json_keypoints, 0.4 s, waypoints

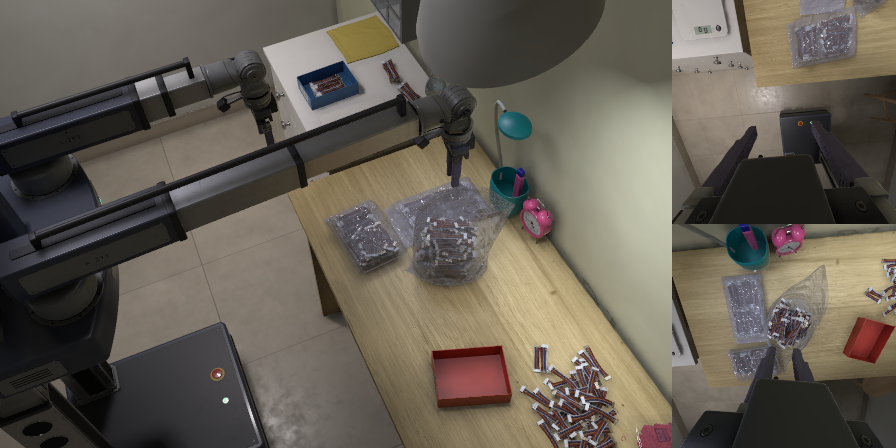R 923 -133 1086, 1 0 -100, -17 -99 0, 24. L 560 170 1086, 0 0 -100, 0 -100 0, 80. Camera 376 -1064 2342, 16 58 -80, 93 -36 -8
{"right": {"points": [922.3, -132.7, 1205.8, 926.9, -111.2, 1085.8, 919.4, -154.7, 1085.8]}, "left": {"points": [560.3, 170.4, 1206.1, 560.2, 120.5, 1086.0, 560.2, 220.5, 1086.1]}}

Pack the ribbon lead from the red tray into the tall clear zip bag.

{"right": {"points": [921.9, -132.7, 1209.8, 926.6, -111.1, 1089.8, 919.0, -154.7, 1089.9]}, "left": {"points": [560.8, 169.4, 1209.4, 560.7, 119.5, 1089.4, 560.7, 219.5, 1089.5]}}
